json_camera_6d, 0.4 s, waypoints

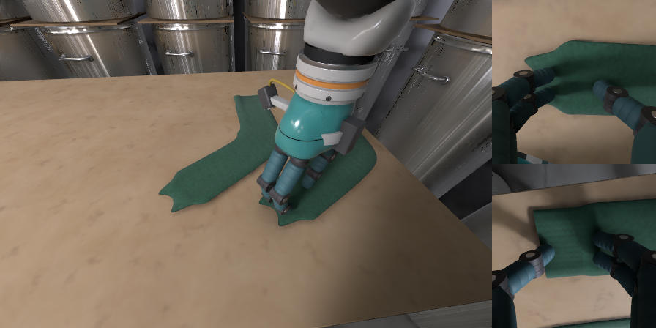R 204 -156 461, 0 71 70, 5 70 -71, 39, tips 0 -29 146, 12 27 147, -12 27 147. L 73 37 268, 1 71 71, 81 -42 41, 39, tips 0 28 146, 12 -27 146, -12 -27 147. Base. Head -42 45. Camera 1036, 0 -71 -71
{"right": {"position": [0.204, -0.156, 0.461], "rotation": [0.999, -0.035, 0.034, 0.049, 0.702, -0.710], "gripper": 0.039, "thumb": [0.000, -0.029, 0.146], "index": [0.012, 0.027, 0.147], "middle": [-0.012, 0.027, 0.147]}, "left": {"position": [0.073, 0.037, 0.268], "rotation": [-0.588, -0.569, 0.574, 0.809, -0.422, 0.409], "gripper": 0.039, "thumb": [0.000, 0.028, 0.146], "index": [0.012, -0.027, 0.146], "middle": [-0.012, -0.027, 0.147]}, "base": [0.000, 0.000, 0.000], "head": [-0.731, 0.785]}

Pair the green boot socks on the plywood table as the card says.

{"right": {"position": [0.204, -0.152, 0.464], "rotation": [0.999, -0.035, 0.034, 0.049, 0.702, -0.710], "gripper": 0.037, "thumb": [0.000, -0.028, 0.145], "index": [0.012, 0.027, 0.147], "middle": [-0.012, 0.027, 0.147]}, "left": {"position": [0.073, 0.040, 0.270], "rotation": [-0.588, -0.569, 0.574, 0.809, -0.423, 0.409], "gripper": 0.038, "thumb": [0.000, 0.028, 0.145], "index": [0.012, -0.027, 0.146], "middle": [-0.012, -0.027, 0.147]}, "base": [0.000, 0.000, 0.000], "head": [-0.728, 0.785]}
